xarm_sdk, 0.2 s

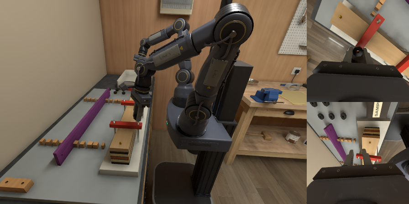R 418 -377 251, 24 40 -89, -97 0 -26, 27. L 336 224 214, 15 9 -98, 49 -87 0, 30. Base. Camera 255 778 590, 2 -88 -47, -100 -4 4
right.set_servo_cartesian([417.6, -377.1, 250.6, -163.7, 22.5, -83.9])
right.set_gripper_position(207)
left.set_servo_cartesian([335.6, 223.6, 214.2, -179.8, -10.1, 29.5])
left.set_gripper_position(236)
base.move(0.0, 0.0, 0.0)

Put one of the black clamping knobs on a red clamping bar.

right.set_servo_cartesian([417.5, -377.1, 250.6, -163.8, 22.5, -83.9])
left.set_servo_cartesian([334.3, 222.5, 211.6, -179.8, -10.1, 29.6])
left.set_gripper_position(0)
